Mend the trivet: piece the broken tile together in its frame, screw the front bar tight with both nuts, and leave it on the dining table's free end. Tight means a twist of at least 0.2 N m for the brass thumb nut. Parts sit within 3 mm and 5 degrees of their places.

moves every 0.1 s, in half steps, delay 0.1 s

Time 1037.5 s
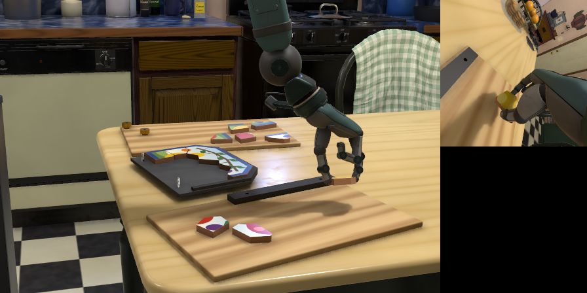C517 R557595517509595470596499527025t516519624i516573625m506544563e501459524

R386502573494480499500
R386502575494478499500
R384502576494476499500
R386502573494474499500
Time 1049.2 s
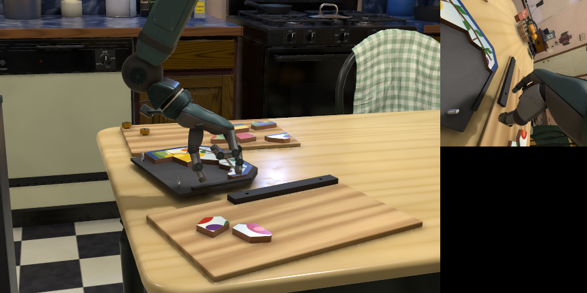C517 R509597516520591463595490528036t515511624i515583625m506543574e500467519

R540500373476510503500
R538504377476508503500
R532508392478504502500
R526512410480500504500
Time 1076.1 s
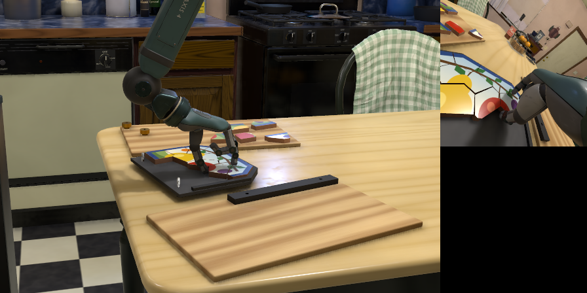C517 R506604554524597504595476518031t516515624i515578626m506544574e498477548

hold
R500492498
R500482500
R503470506500500502500
R508464513502498504500t499494500i500506500
R520474534503496506500t499488500i500511500
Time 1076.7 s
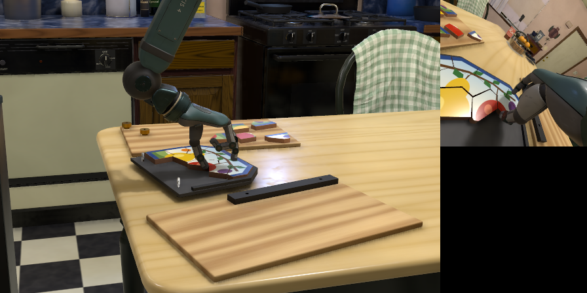C517 R506599554523597505596477518031t516515624i515579626m506544574e499471549

R535488558505492509500i500510500
R550498585505488511500t500494500
R560500604505486511500
R565498615508488513500
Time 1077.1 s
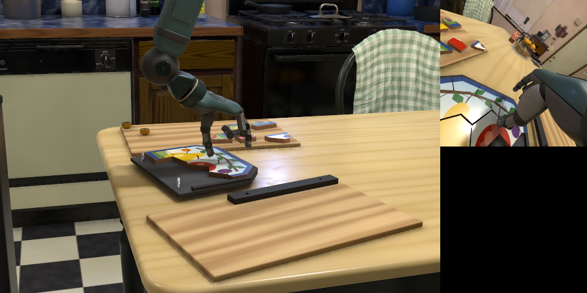C517 R514597569515598509595483524048t515504625i515589626m506544574e497463560

R566498619508490513500
R566498619505490511500
R564498620505492511500
R564500620505494511500
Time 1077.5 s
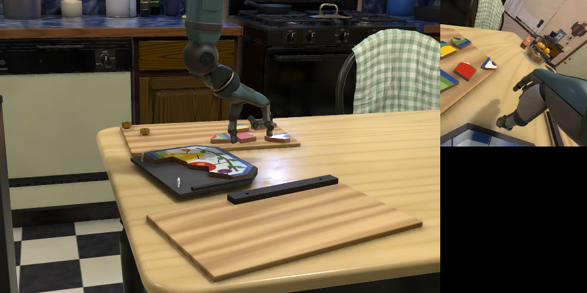C517 R528597594506599514595490531048t515504625i515590626m506544574e492460572

R561502616505496511500
R556506600505500511500
R546508583505502509500
R530508555503502508500
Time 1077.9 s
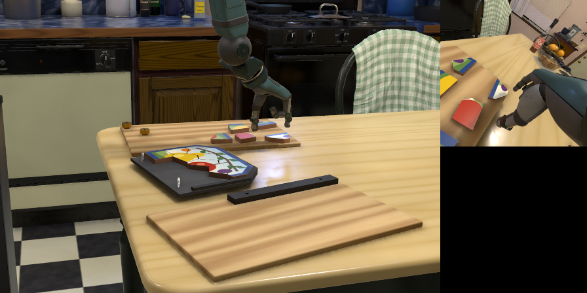C517 R541598617496598518595498532048t515504625i515590626m506544574e488467578

R516506530502502504500
R507504511
R502502502
hold
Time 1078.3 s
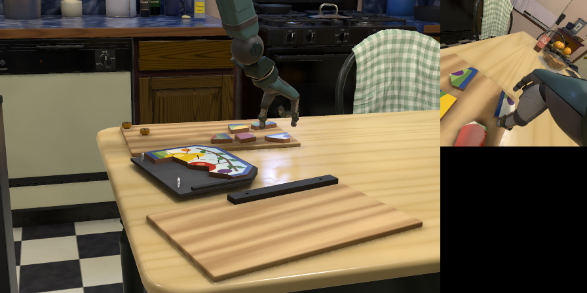C517 R544599623494598519595500531048t515504625i515590626m506544574e487470579

hold
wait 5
R500502498
R500506498
R500516498
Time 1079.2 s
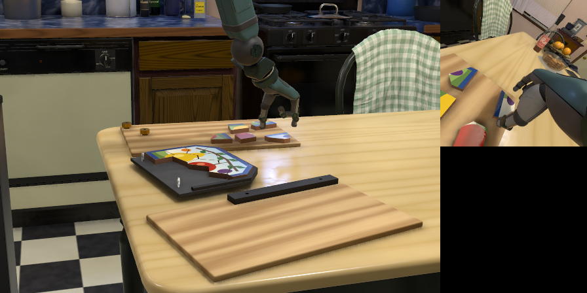C517 R544600623494598519595499531048t515504625i515590626m506544574e487471579

R500526500500500502500
R500532500
R500530500t500499500i500501500
R500520498t500503500i500497500m500500499
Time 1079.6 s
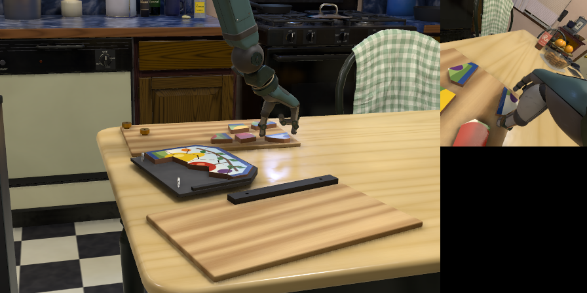C517 R544606623494598519595500531048t515504625i515590626m506544574e486477578

R500510498t500502500i500498500m499500500
Rt500504500i500497500m500500499
R500502500t500499500i500501500m500500501
Rt500504500i500496500m500500499
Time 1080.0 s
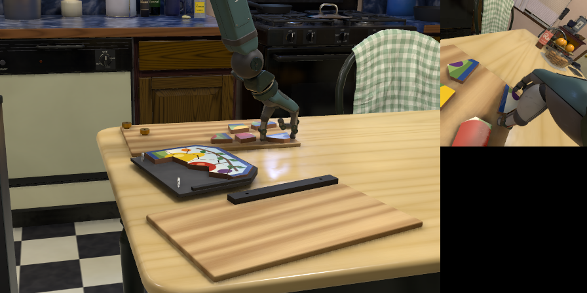C517 R544607623494598519595500531044t515506625i515587626m506544574e486479578

R500500500500500500500i500497500m500500501
Ri500497500
Rt500503500i500496500
Rt500503500
Rt500503500i500496500
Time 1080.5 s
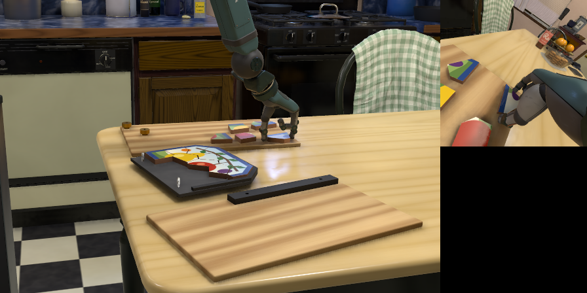C517 R544607623494598519595500531038t515510625i515583626m506544575e486479578

Rt500499500i500501500
Rt501503500i501496500m500500499
Rt501509499i501491499m500500497
Rt501513499i501487499
Rm500500497
Rt500514498i501486498m500500497
Ri501486498m500500497
Rm500500497
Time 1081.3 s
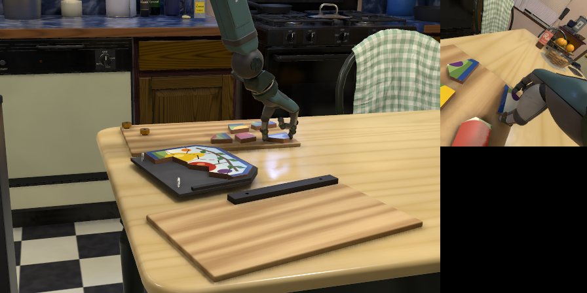C517 R544607623494598519595500531034t515513624i515580625m506544570e486479578

Rm500500497
hold
R500492498t501514499m500500497
R500482498
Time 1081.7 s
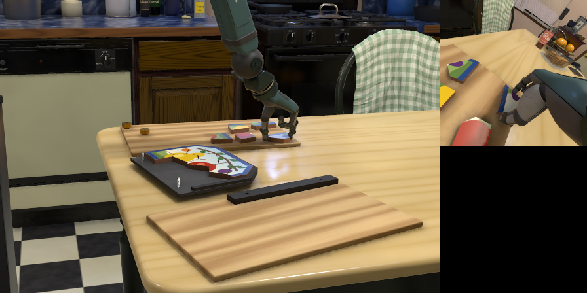C517 R544607623494598519595500531034t515512624i515579625m506544566e486478578

R500460498502504504500m500500497
R497442492503512510500
R492434479506526521500
R484440462510542533500m500501499
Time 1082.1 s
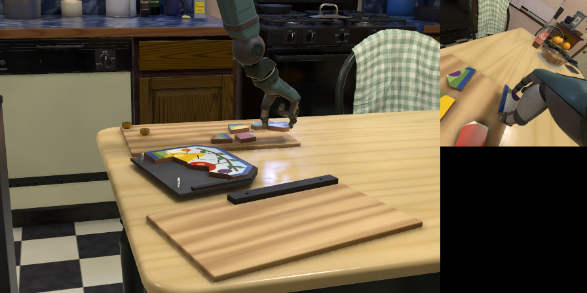C517 R543596621488597523597507521034t515512624i515579625m506544563e488465578

R474458445510554539500
R466480429509560543500
R461494422507564542500
R461500420504568540500
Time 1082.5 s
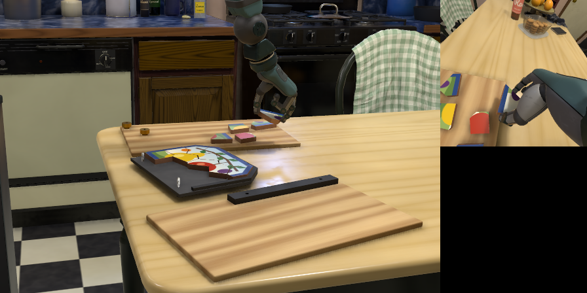C517 R536590608474589538592535481035t515512624i515579625m506545563e491454573

R459502418503570540500
R457502418500570538500
R455502419498570534500
R455502419496570533500
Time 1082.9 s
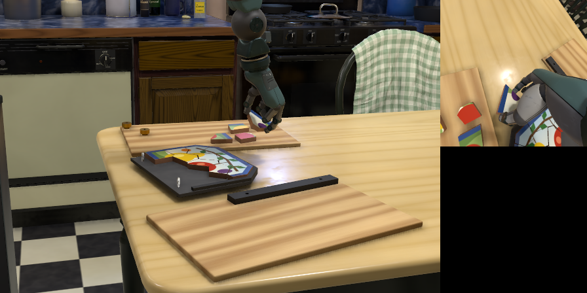C517 R526590592475581552559556441035t515512624i515579625m506545563e493448567

R455502421494572533500
R453500421489572531500
R453500423487572532500
R453500425485572530500
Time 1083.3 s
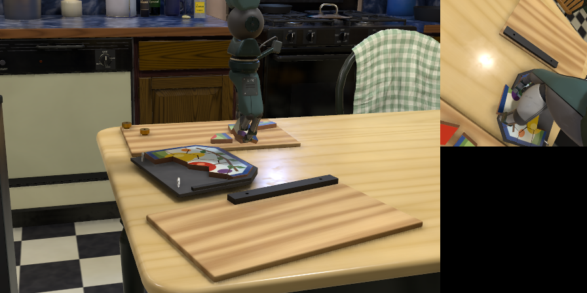C517 R517590575486580558507559420035t515512624i515579625m506545563e496445560

R453500427483572528500
R451500427479572529500
R454498431477572529500
R454500431473572529500
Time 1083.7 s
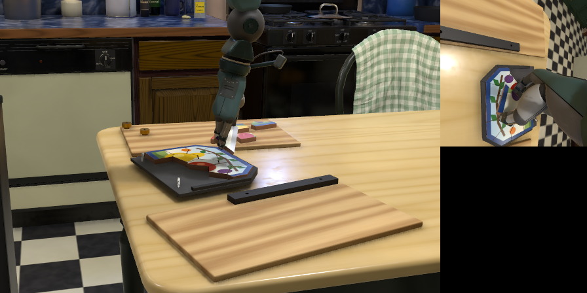C517 R508590559499587550453543423035t515512624i515579625m506545563e498445552

R454504433471572527500
R457508436469570528500
R464520446467564528500
R471532459467556526500
